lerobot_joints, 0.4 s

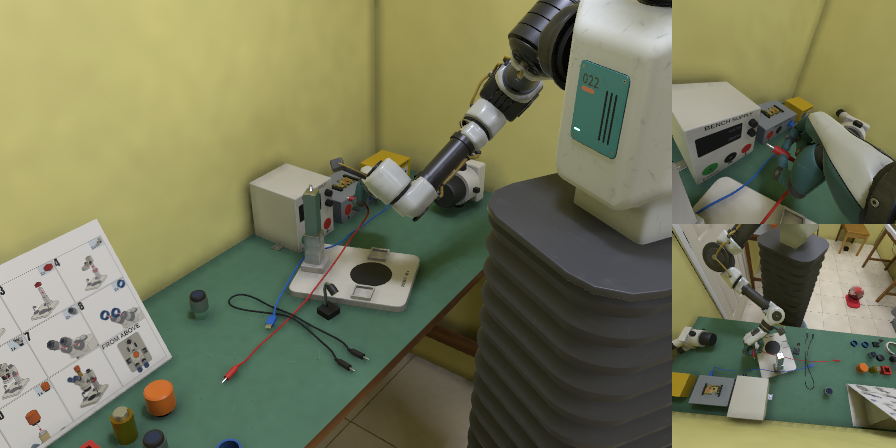R joints -42 49 105 -9 -91 157, 159 -607 853, 20 -43 -88, -53 -80 27, 0, tips 18 35 107, 19 56 108, 6 45 63, -10 43 55, -22 42 51. Torso joints 418. Base. Camera 657 604 1570, -30 -81 -51, -93 37 -4
{"j1.pos": -42.0, "j2.pos": 49.3, "j3.pos": 104.6, "j4.pos": -9.1, "j5.pos": -90.6, "j6.pos": 156.8, "grip.pos": 0, "thumb_x.pos": 18.2, "thumb_y.pos": 35.1, "thumb_z.pos": 106.6, "index_x.pos": 18.6, "index_y.pos": 55.6, "index_z.pos": 108.2, "middle_x.pos": 6.3, "middle_y.pos": 44.9, "middle_z.pos": 62.5, "ring_x.pos": -10.2, "ring_y.pos": 43.4, "ring_z.pos": 55.3, "little_x.pos": -21.9, "little_y.pos": 41.9, "little_z.pos": 50.6, "t1.pos": 418.1, "forward.pos": 0.0, "left.pos": 0.0, "turn_left.pos": 0.0}

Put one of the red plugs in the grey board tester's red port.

{"j1.pos": -37.1, "j2.pos": 51.2, "j3.pos": 87.0, "j4.pos": 9.1, "j5.pos": -77.8, "j6.pos": 162.4, "grip.pos": 0, "thumb_x.pos": 20.1, "thumb_y.pos": 51.9, "thumb_z.pos": 96.8, "index_x.pos": 22.6, "index_y.pos": 39.5, "index_z.pos": 96.3, "middle_x.pos": 6.3, "middle_y.pos": 44.6, "middle_z.pos": 63.2, "ring_x.pos": -10.4, "ring_y.pos": 43.7, "ring_z.pos": 55.0, "little_x.pos": -21.5, "little_y.pos": 41.8, "little_z.pos": 50.7, "t1.pos": 418.1, "forward.pos": 0.1, "left.pos": 0.1, "turn_left.pos": 0.0}
